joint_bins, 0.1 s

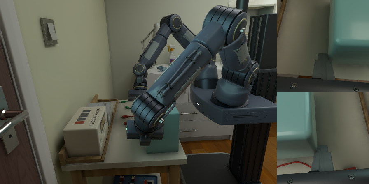R joints -38 64 -12 82 49 31 78, 491 197 811, 6 60 -80, 100 2 9, 0. L joints 38 44 2 73 16 70 45, 486 396 811, 8 -60 -80, -100 -1 -9, 0. Torso joints 453. Base. Camera 490 950 1176, 0 -95 -31, -100 1 -5

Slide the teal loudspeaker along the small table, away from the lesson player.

130 122 128 134 129 127 127 1 128 127 128 126 128 130 129 0 128 128 128 128
